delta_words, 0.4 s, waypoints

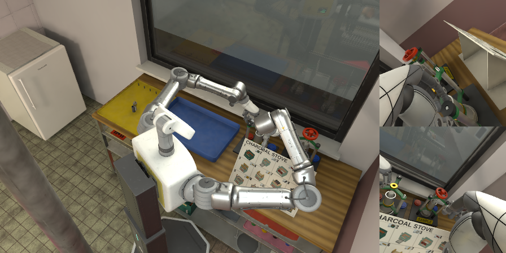R 382 1153 957, 0 100 0, 81 0 58, 104, tips 9 -10 133, 25 112 135, 6 113 135, -11 113 131. L 354 1371 1285, 1 100 1, -86 1 51, 20, tips 15 -31 133, 26 -72 136, 6 -62 133, -11 -47 60. Base. Camera 2407, -1 74 67, 100 1 0

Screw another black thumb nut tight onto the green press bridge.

R left 1 up 1 tipaway 0t500500500m500500500r500500500 L left 1 near 2 tipleft 1 open 17t499505501i500495500m501481502r500501507 B500500500
